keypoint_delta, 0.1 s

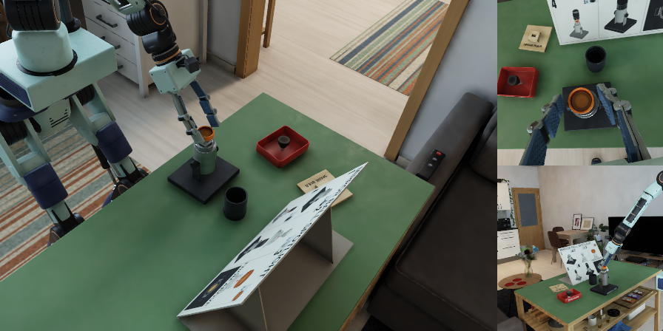R -42 728 816, 47 85 -25, -47 0 -88, 60. Base. Camera 1670, 6 72 69, 100 -9 0

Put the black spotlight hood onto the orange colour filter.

R500498499 B500500500
